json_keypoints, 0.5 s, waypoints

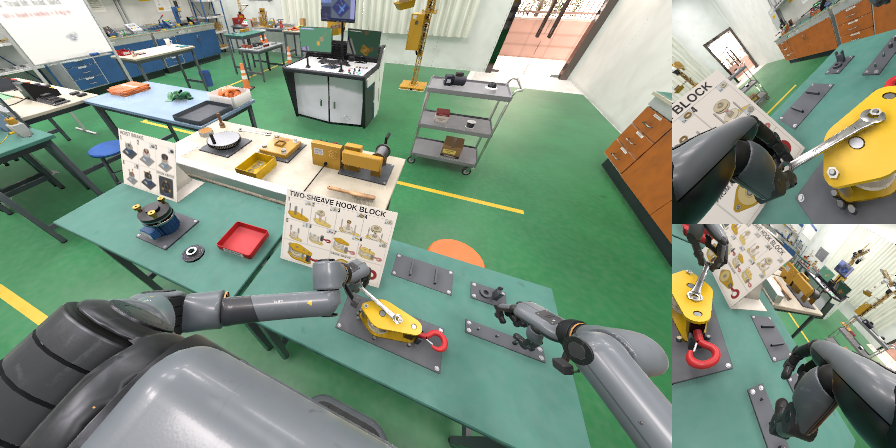R 494 -314 944, 0 1 -100, 81 58 1, 14, tips 17 25 108, 26 68 109, 6 43 75, -13 40 67. L 479 100 897, 3 -8 -100, -94 34 -6, 9, tips 18 -32 123, 25 -59 125, 6 -57 123, -13 -38 59. Base. Camera 123 32 1577, 62 27 -73, 40 -92 0
{"right": {"points": [493.7, -315.5, 1064.2, 480.2, -324.3, 944.1, 508.2, -304.3, 944.4], "thumb": [17.5, 24.6, 107.8], "index": [25.9, 67.8, 108.6], "middle": [5.6, 43.5, 74.8], "ring": [-13.1, 40.0, 67.1]}, "left": {"points": [474.4, 109.5, 1016.8, 464.7, 104.8, 896.3, 492.5, 94.9, 898.1], "thumb": [17.8, -32.1, 122.8], "index": [24.6, -59.0, 124.8], "middle": [5.6, -57.1, 123.3], "ring": [-13.1, -38.0, 59.0]}, "base": [0.0, 0.0, 0.000]}

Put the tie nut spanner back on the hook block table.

{"right": {"points": [493.6, -315.5, 1064.2, 479.9, -324.5, 944.1, 508.3, -304.3, 944.4], "thumb": [17.4, 24.4, 107.8], "index": [25.8, 67.8, 108.6], "middle": [5.6, 43.4, 74.1], "ring": [-13.2, 39.9, 67.1]}, "left": {"points": [475.0, 124.6, 1025.9, 469.6, 118.3, 905.8, 488.5, 111.5, 906.9], "thumb": [23.2, -67.9, 105.3], "index": [22.5, -37.6, 114.7], "middle": [5.6, -41.3, 115.0], "ring": [-13.4, -38.1, 58.9]}, "base": [0.0, 0.0, 0.001]}
